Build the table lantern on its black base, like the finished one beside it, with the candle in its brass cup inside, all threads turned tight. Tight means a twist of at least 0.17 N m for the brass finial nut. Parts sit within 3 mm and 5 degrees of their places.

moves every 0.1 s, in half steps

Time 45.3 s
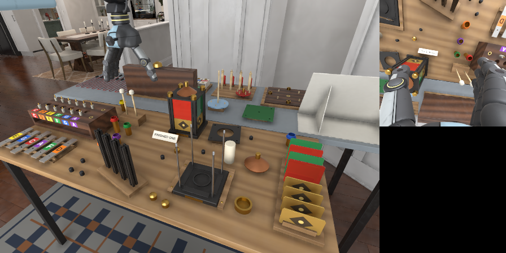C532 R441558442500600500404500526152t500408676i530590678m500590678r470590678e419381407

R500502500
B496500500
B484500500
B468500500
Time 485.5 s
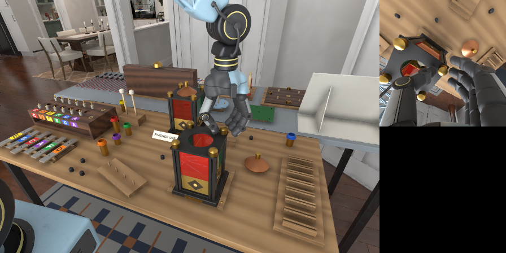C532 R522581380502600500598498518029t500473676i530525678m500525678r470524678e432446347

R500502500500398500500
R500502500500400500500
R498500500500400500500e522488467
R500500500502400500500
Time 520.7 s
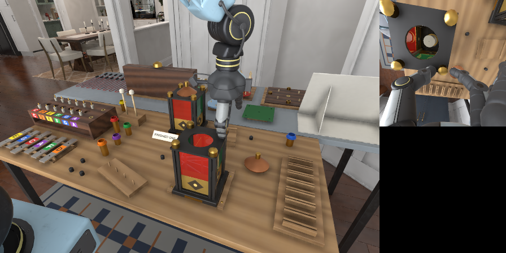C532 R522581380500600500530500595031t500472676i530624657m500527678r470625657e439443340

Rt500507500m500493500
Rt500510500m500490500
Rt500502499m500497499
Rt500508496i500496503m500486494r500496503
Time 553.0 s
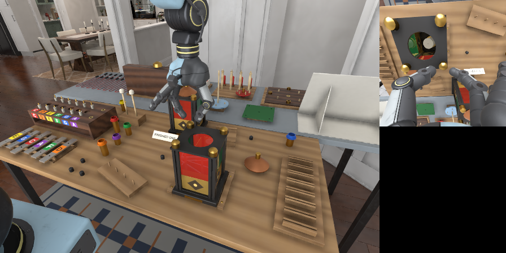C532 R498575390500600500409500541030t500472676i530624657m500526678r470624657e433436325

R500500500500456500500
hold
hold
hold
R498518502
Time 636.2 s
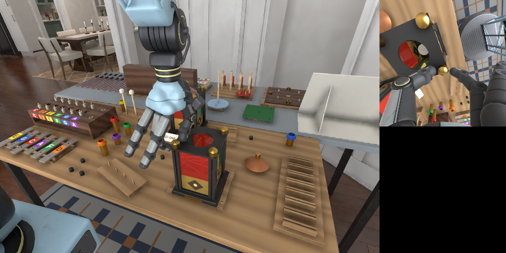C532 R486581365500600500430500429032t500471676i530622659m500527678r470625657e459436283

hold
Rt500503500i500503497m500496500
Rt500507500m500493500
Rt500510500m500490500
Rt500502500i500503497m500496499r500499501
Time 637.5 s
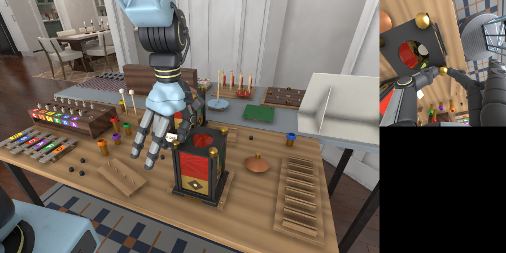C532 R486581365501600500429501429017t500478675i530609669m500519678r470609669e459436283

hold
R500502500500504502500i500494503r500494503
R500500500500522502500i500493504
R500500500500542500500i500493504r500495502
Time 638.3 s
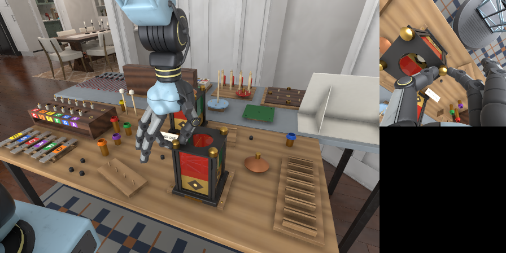C532 R487581365500600500408500460017t500478675i530597676m500519678r470596676e453434286

hold
hold
R499500504500512502500
R499500504500522502500
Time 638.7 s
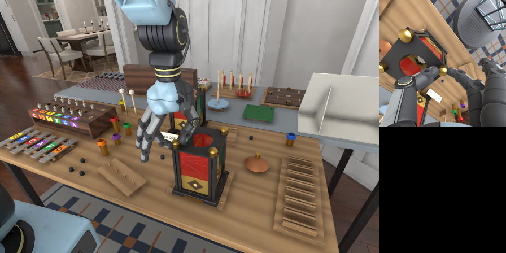C532 R487581364500600500407500464017t500479675i530594676m500519678r470595676e452434287

R499500504500530500500
R499500504500528500500
R499500506500520500500
hold
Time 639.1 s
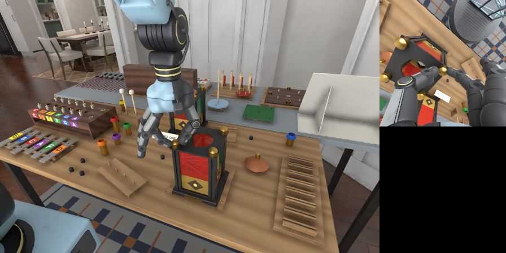C532 R487580364500600500402500480016t500479674i530594676m500519678r470595676e450433288

hold
hold
Rt500517493i500501499m500471486
R502504502t500513495i500503499m500477490r500502499
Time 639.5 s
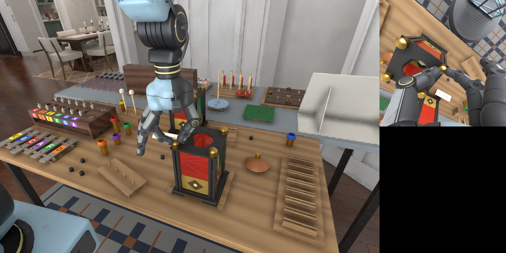C532 R486579365500600500402500481009t500482673i530594676m500515675r470595676e449433288

Rt500510497i500506497m500482493r500505498
Rt500506499i500508496m500488496r500508496
Rt500501500i500509495m500493498r500509495
R500504502500500500500t500497501i500510494m500498500r500510494
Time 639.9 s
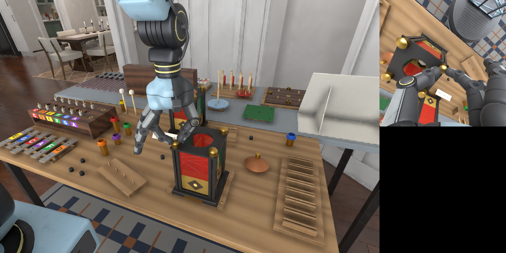C532 R486579365500600500402500482009t500483674i530603672m500515676r470603672e449433288

Ri500510494r500510494
Ri500509495r500509495
R502504500t500501500i500506496m500496499r500506496
Ri500503497r500503497
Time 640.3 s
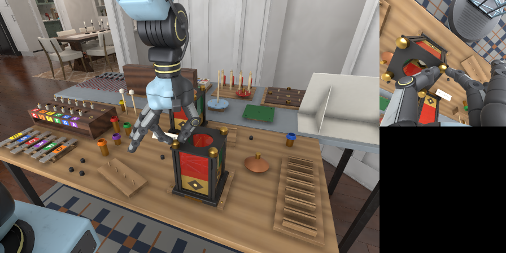C532 R486579365500600500402500482012t500481674i530614666m500516677r470614666e448433288

R500502500500500500500i500502498r500502498
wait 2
Rt500502500
hold
R500504502t500501500m500498500
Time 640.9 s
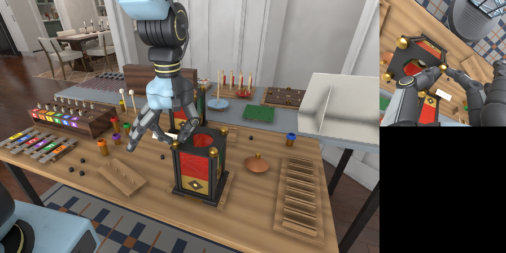C532 R486579365500600500402500482011t500481675i530616663m500516677r470616664e448433288

Rt500499500m500501500
hold
R500504500t500498500m500501500
Rm500501500
Rt500497500m500502500
Rt500494500i500501499m500507500r500501499
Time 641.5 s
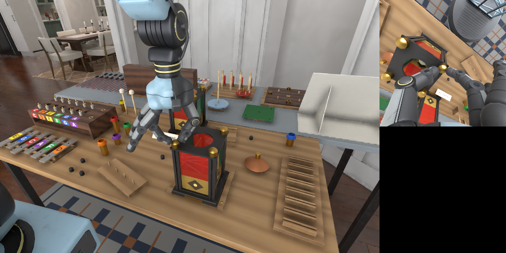C532 R486579365500600500402500482016t500478675i530616663m500518677r470616664e448433288

Rt500493501i500505496m500509501r500505496
Ri500506495m500507501r500506495
Ri500506495r500506495
Ri500504497r500504497
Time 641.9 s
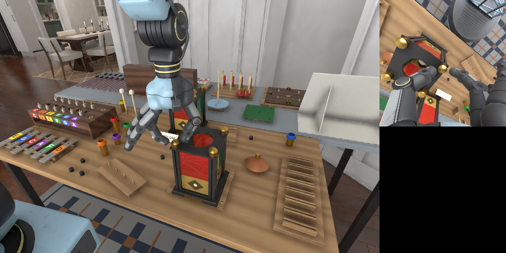C532 R486579365500600500402500482030t500473676i530623658m500526678r470623658e448433288

Rr500503498
R500506500t500499500i500501499
R502512500500498500500
R502512500
R502506500
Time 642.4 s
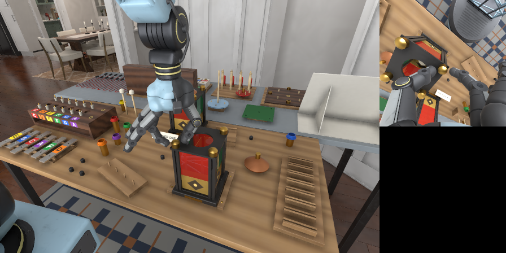C532 R487580365500600500402500481031t500472676i530624657m500526678r470625657e450433288

R500480502
R501452504500504500500
R510444525500516500500
R522456553500530500500
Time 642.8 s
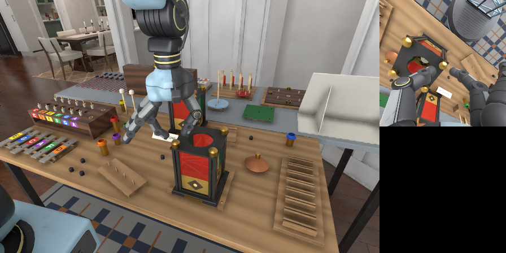C532 R487572366500600500401500485031t500472676i530624657m500526678r470625657e443431288

R535472574500538502500
R538488580500542502500e585526516
R534502580500544500500e606536519
R533518576500542498500e605540526
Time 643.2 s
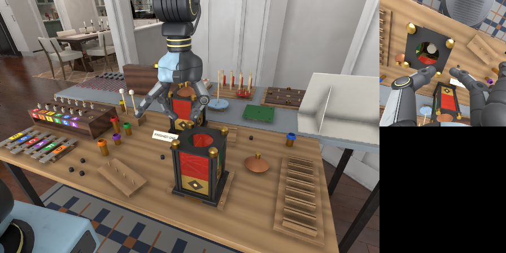C532 R493569382499600500401499513031t500472676i530624657m500526678r470625657e459436292

R527532559502532498500e570530535
R513538536502520500500e537520531
R504528516502510500500e511508519
Re501500504
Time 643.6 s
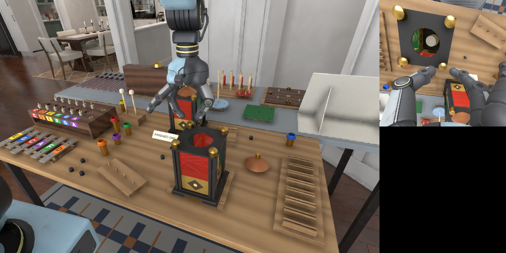C532 R497575390499600500405499530031t500472676i530624657m500526678r470625657e470442298

hold
hold
R500504500
R500516500
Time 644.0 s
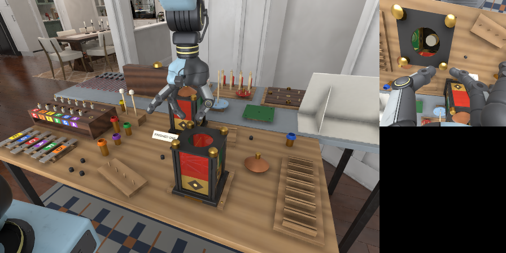C532 R497575390500600500405500530031t500472676i530624657m500526678r470625657e470442298

R498530500
R498536500
R498532500
R498518500
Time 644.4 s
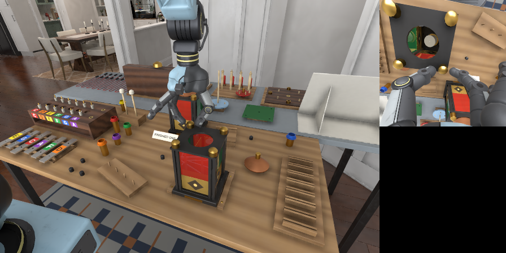C532 R497581390499600500405499530031t500472676i530624657m500526678r470625657e473443300

R500508500
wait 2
Rt500503500m500497500
Rt500506500m500494500
Rt500510500m500491500
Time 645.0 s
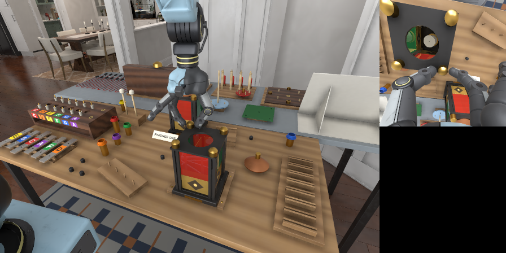C532 R497581390500600500405500530026t500474676i530624657m500524678r470625657e473443301

Rt500502499m500497499
Rt500509497i500497503m500484494r500496503
Rt500518491i500494505m500470485r500493506
Rt500525489i500492506m500462480r500493506
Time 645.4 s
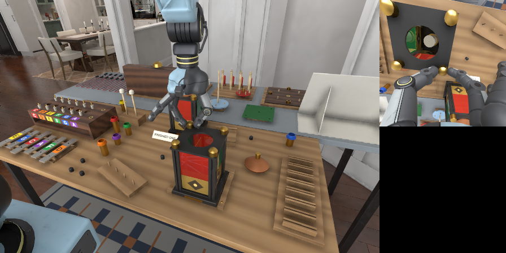C532 R497581390500600500405500530020t500477675i530623658m500520677r470622659e473444301

R500502500t500524489i500492506r500492506
Rt500525489i500492506m500462480r500492506
Ri500492505r500492506
Ri500492505r500492505
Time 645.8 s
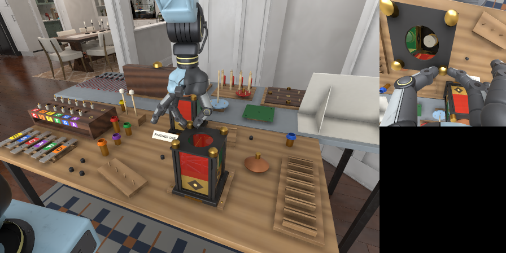C532 R497581390500600500405500530018t500478675i530611667m500520677r470612667e474444301

Ri500492505r500492505
Ri500493504r500493504
R500502500500504500500i500493504r500493504
R500500500500520500500i500493504
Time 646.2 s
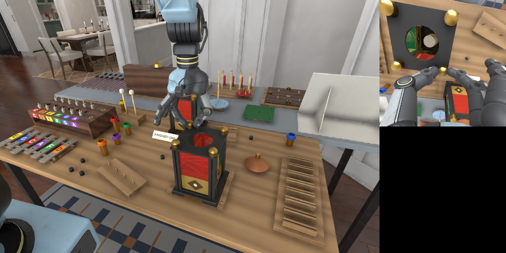C532 R497581390500600500405500531018t500478675i530602672m500520677r470602673e473444301

R500500500500540500500
R500500500500550500500t500524489i500494503r500497501
R500500500500550500500
R500500500500534500500r500497501
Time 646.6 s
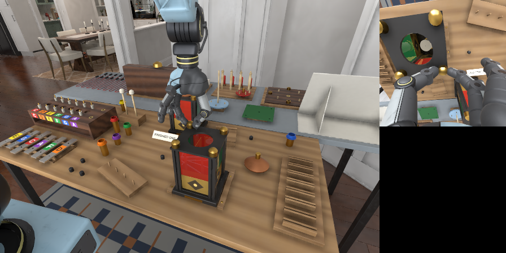C532 R497581390500600500415500553017t500479675i530596675m500520677r470598675e470442303

Rr500497501
hold
hold
R502500502500510500500
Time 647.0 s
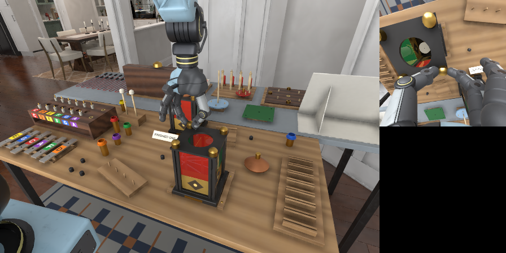C532 R497581390500600500422500562017t500479674i530595676m500520677r470595676e469442303

R502500502500520500500
R502500502502526500500
R502500502502524500500
R500502502500516500500
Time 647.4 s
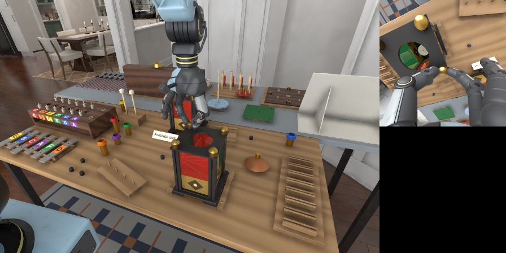C532 R497581390500600500432500574017t500479674i530595676m500520677r470595676e467441304

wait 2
Rt500518493m500471487
Rt500506498m500489497
Rt500499500m500499500
Rm500501500
hold
Rt500500499m500500499
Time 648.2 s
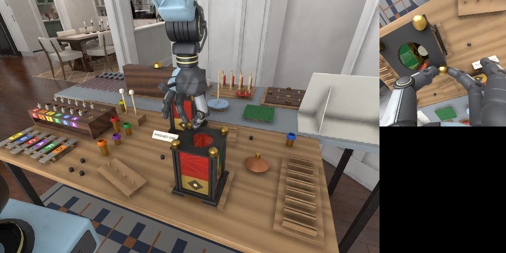C532 R497581390500600500434500575022t500476675i530595676m500522678r470595676e467441305

R500502500t500497500m500502500
Rm500502500
Rt500497500
Ri500510495m500502500r500510495
Rt500498501i500517491m500502500r500519489
Ri500517490m500502500r500520488
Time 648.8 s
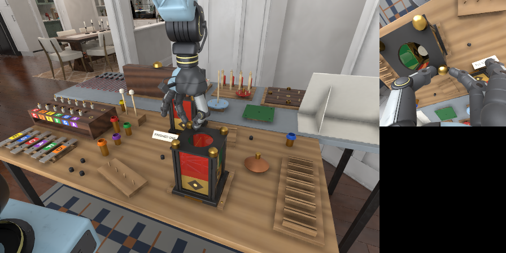C532 R497581390500600500434500575029t500473675i530607670m500525678r470608669e467441305

Ri500516489r500518488
Rt500499500i500513490r500511492
Rt500499500i500510493r500507494
R500500500i500506495
